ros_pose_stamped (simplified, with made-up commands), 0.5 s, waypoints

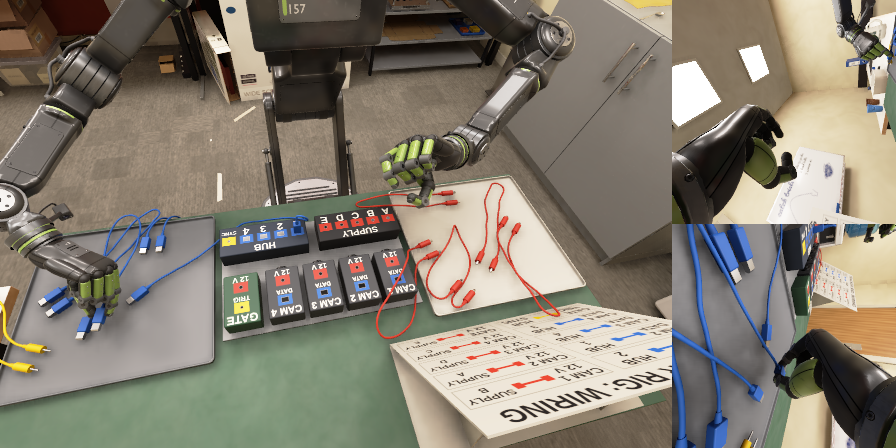R 519 -480 46, 68 -8 -73, 11 99 0, 2, tips 15 35 124, 16 60 126, 7 44 64, -10 41 57, -22 41 52. L 513 54 253, 85 -51 -10, 35 71 -60, 14, tips 17 -27 107, 17 -67 108, 6 -43 75, -10 -40 66, -22 -39 60. Base. Camera 791 -128 625, -54 15 -82, 20 98 5
right_pose: {position: {x: 0.5194, y: -0.4802, z: 0.0460}, orientation: {x: 0.051, y: 0.929, z: -0.022, w: 0.367}}
right_gripper: {position: 0.0024}
right_thumb: {thumb_x: 0.0149, thumb_y: 0.0348, thumb_z: 0.1240}
right_index: {index_x: 0.0162, index_y: 0.0601, index_z: 0.1261}
right_middle: {middle_x: 0.0067, middle_y: 0.0444, middle_z: 0.0644}
right_ring: {ring_x: -0.0097, ring_y: 0.0410, ring_z: 0.0573}
right_little: {little_x: -0.0216, little_y: 0.0411, little_z: 0.0521}
left_pose: {position: {x: 0.5125, y: 0.0544, z: 0.2533}, orientation: {x: -0.043, y: 0.741, z: -0.376, w: 0.555}}
left_gripper: {position: 0.0136}
left_thumb: {thumb_x: 0.0172, thumb_y: -0.0267, thumb_z: 0.1066}
left_index: {index_x: 0.0172, index_y: -0.0672, index_z: 0.1076}
left_middle: {middle_x: 0.0061, middle_y: -0.0433, middle_z: 0.0746}
left_ring: {ring_x: -0.0099, ring_y: -0.0402, ring_z: 0.0661}
left_little: {little_x: -0.0217, little_y: -0.0389, little_z: 0.0597}
base: {forward: 0.0000, left: 0.0000, turn_left: 0.000}

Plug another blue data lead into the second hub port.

right_pose: {position: {x: 0.5198, y: -0.4800, z: 0.0492}, orientation: {x: 0.051, y: 0.929, z: -0.021, w: 0.367}}
right_gripper: {position: 0.0000}
right_thumb: {thumb_x: 0.0161, thumb_y: 0.0494, thumb_z: 0.1189}
right_index: {index_x: 0.0185, index_y: 0.0437, index_z: 0.1200}
right_middle: {middle_x: 0.0067, middle_y: 0.0454, middle_z: 0.0624}
right_ring: {ring_x: -0.0101, ring_y: 0.0424, ring_z: 0.0559}
right_little: {little_x: -0.0215, little_y: 0.0418, little_z: 0.0507}
left_pose: {position: {x: 0.5127, y: 0.0543, z: 0.2532}, orientation: {x: -0.043, y: 0.741, z: -0.376, w: 0.555}}
left_gripper: {position: 0.0137}
left_thumb: {thumb_x: 0.0172, thumb_y: -0.0265, thumb_z: 0.1067}
left_index: {index_x: 0.0167, index_y: -0.0668, index_z: 0.1076}
left_middle: {middle_x: 0.0060, middle_y: -0.0434, middle_z: 0.0747}
left_ring: {ring_x: -0.0100, ring_y: -0.0402, ring_z: 0.0664}
left_little: {little_x: -0.0215, little_y: -0.0389, little_z: 0.0597}
base: {forward: 0.0000, left: 0.0001, turn_left: 0.000}
